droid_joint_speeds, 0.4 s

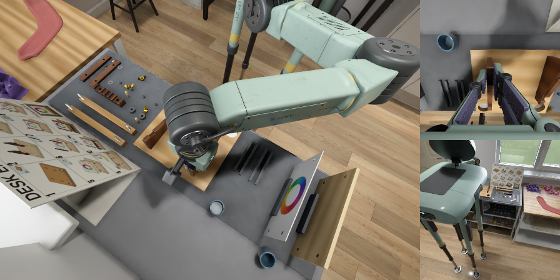R joints -63 105 83 103 74 94 -43, 706 84 898, 0 0 -100, 3 -100 0, 11. Torso joints 593. Base. Camera 804 170 1375, -34 -18 -92, -57 82 5

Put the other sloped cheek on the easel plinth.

[-0.01, -0.03, 0.01, 0.01, 0.01, -0.02, 0.01, 1.00, 0.000, 0.000, 0.000, 0.000]
